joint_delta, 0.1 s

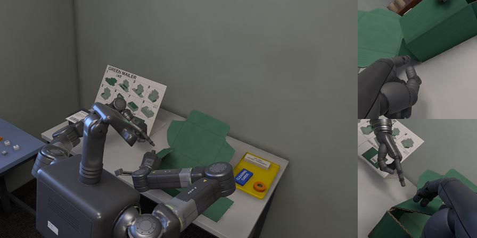R joints 106 11 -112 126 7 -81 109, 452 103 90, 53 28 -80, 71 37 60, 64, tips 15 7 125, 24 85 125, 6 86 125, -9 40 66, -22 39 59. L joints 70 44 -41 64 103 -85 -65, 590 287 48, 4 -19 -98, -24 95 -19, 0, tips 32 -83 87, 25 -133 108, 5 -28 89, -8 -27 89, -18 -30 90. Torso joints 190. Base. Camera -412 -587 1016, 72 47 -52, 60 -80 10

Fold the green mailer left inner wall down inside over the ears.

R499499500499502500500497t499500500i501499500m499495499r500501500l500500500 L510448493389475520435500t500500500i500496496m500501495r500504491l505500496 B500500500
